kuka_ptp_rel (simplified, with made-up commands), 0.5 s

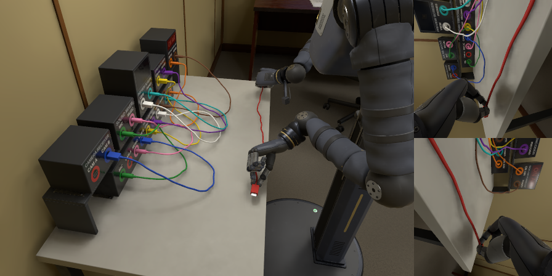R joints -26 54 -46 120 -46 -87 59, 243 -388 37, 4 -75 -65, 100 1 5, 0, tips 14 38 124, 16 56 125, 7 44 67, -10 42 60, -21 41 54. L joints -20 25 -59 114 -64 -96 42, 239 203 38, 11 75 -65, -99 9 -6, 0, tips 14 -38 125, 16 -55 126, 7 -44 67, -10 -42 60, -22 -41 54. Torso joints 799. Base. Camera 266 829 673, 15 -78 -61, -98 -18 0

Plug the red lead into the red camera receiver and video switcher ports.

R: PTP_REL {A1 4.57, A2 -1.82, A3 1.58, A4 0.43, A5 3.46, A6 0.25, A7 -5.53}
R: GRIP(0.2)
L: PTP_REL {A1 4.33, A2 -1.80, A3 1.28, A4 0.20, A5 2.98, A6 -0.16, A7 -4.19}
L: GRIP(0.1)
